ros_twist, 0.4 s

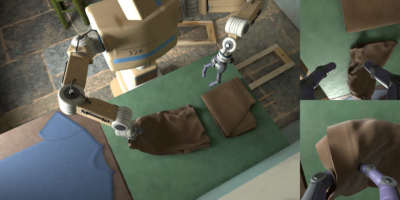R 450 -236 108, 0 13 -99, 9 99 13, 2, tips 0 -2 143, 0 17 144. L 372 221 199, 17 -34 -92, 98 -5 20, 53, tips 0 35 146, 0 -34 147. Base. Camera 635 -254 1159, -29 15 -94, 44 90 1

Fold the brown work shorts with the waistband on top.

right_twist: {linear: {x: 0.000, y: 0.005, z: 0.012}, angular: {x: 0.01, y: 0.00, z: 0.00}}
right_gripper: {position: 0.000}
right_thumb: {thumb_x: 0.000, thumb_y: 0.000, thumb_z: 0.000}
right_index: {index_x: 0.000, index_y: 0.000, index_z: 0.000}
left_twist: {linear: {x: 0.000, y: 0.000, z: 0.000}, angular: {x: 0.00, y: 0.00, z: 0.00}}
left_gripper: {position: 0.053}
left_thumb: {thumb_x: 0.000, thumb_y: 0.000, thumb_z: 0.000}
left_index: {index_x: 0.000, index_y: 0.000, index_z: 0.000}
cmd_vel: {linear: {x: 0.000, y: 0.000}, angular: {z: 0.000}}
